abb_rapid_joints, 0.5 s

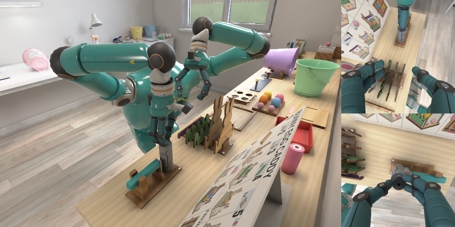R joints 1 141 54 92 129 -92 102, 495 -247 920, 0 1 -100, 49 -87 0, 19, tips 0 -19 145, 12 17 147, -12 18 146. L joints 152 48 -61 109 -76 84 -48, 413 -89 989, 28 -42 -86, -86 -51 -3, 59, tips 0 39 145, 12 -37 146, -12 -37 146. Torso joints 226. Base. Camera 883 -472 1261, -73 46 -50, 55 84 -3
T_ROB_R: MoveAbsJ [1.2,141.2,54.1,92.1,129.5,-92.4,101.6], vmax, fine, tool0;
T_ROB_R: g_MoveTo 19.3;
T_ROB_R: Set_thumb [0.0,-19.0,145.3];
T_ROB_R: Set_index [11.5,16.7,146.7];
T_ROB_R: Set_middle [-11.5,18.1,146.5];
T_ROB_L: MoveAbsJ [151.6,48.0,-60.9,109.1,-75.7,83.7,-48.0], vmax, fine, tool0;
T_ROB_L: g_MoveTo 59.2;
T_ROB_L: Set_thumb [0.0,38.8,145.3];
T_ROB_L: Set_index [11.5,-37.4,146.4];
T_ROB_L: Set_middle [-11.5,-37.5,146.4];
Set_torso [226.4];
Set_base [0.0,0.0,0.0];

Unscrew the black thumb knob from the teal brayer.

T_ROB_R: MoveAbsJ [-5.5,138.6,63.7,92.7,125.2,-95.7,41.1], vmax, fine, tool0;
T_ROB_R: g_MoveTo 4.1;
T_ROB_R: Set_thumb [0.0,-9.7,142.1];
T_ROB_R: Set_index [11.5,8.7,143.8];
T_ROB_R: Set_middle [-11.5,11.0,144.4];
T_ROB_L: MoveAbsJ [151.3,48.0,-61.1,109.3,-75.8,83.5,-48.0], vmax, fine, tool0;
T_ROB_L: g_MoveTo 59.4;
T_ROB_L: Set_thumb [0.0,38.8,145.4];
T_ROB_L: Set_index [11.5,-37.7,146.4];
T_ROB_L: Set_middle [-11.5,-37.7,146.4];
Set_torso [228.1];
Set_base [-0.2,0.0,0.0];
